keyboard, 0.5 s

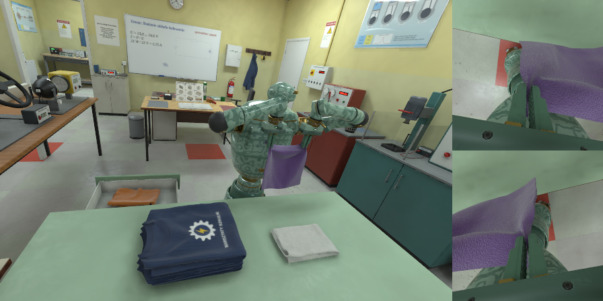R 268 366 929, 3 100 4, -97 4 -26, 5. L 463 365 978, -6 100 6, -96 -4 -26, 6. Base. Camera 1459, 5 41 91, 99 -13 0

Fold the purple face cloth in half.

R> a9 f55 w32 i3 j1 z2 L> a10 f55 w34 i3 j1
